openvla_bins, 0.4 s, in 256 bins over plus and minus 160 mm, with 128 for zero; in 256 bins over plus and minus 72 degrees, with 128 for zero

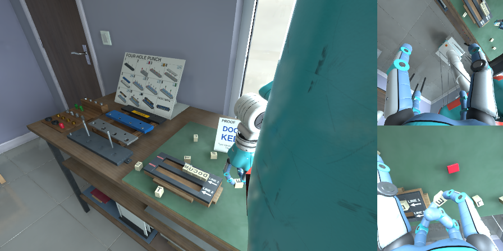R 141 153 483, 0 85 53, 4 53 -85, 73, tips 0 -104 101, 16 0 124, 0 -17 79, -17 0 125. L -202 -65 82, 0 85 53, 50 -46 73, 126, tips 0 73 123, 73 0 123, 0 -73 123, -73 0 123. Base. Head -60 32. Camera 466, 0 -85 -53

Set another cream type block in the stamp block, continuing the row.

51 100 160 128 78 96 147 128 128 128 128 128 128 128 128 128 128 128 128 128 128 128 128 128 128 255 128 128 128 128 128 128 128 128 128 128 128 128 128 128 128 128 128
